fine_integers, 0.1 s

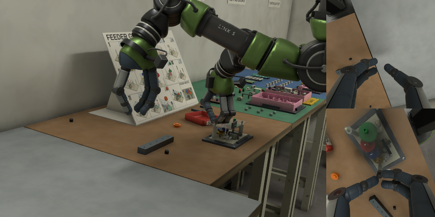R 374 56 59, 2 -1 -100, -89 46 -3, 4, tips 0 -12 129, 12 9 131, -12 7 130. L 431 383 149, 0 0 -100, 39 92 0, 14, tips 0 16 146, 12 -15 147, -12 -15 146. Base. Camera -87 1169 391, 48 -84 -25, -86 -51 9
37392,5592,5898,-16279,26687,-331,352,0,-1230,12902,1152,931,13124,-1152,733,13030,43070,38279,14865,6283,30770,40,1416,0,1636,14581,1151,-1529,14709,-1152,-1451,14649,0,0,0

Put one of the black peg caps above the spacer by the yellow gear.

37481,5809,5582,-16282,26690,-340,156,0,-1098,12846,1152,721,13041,-1151,759,13047,43081,38279,14860,6283,30770,40,1494,0,1642,14578,1151,-1519,14714,-1151,-1425,14645,7,-7,0
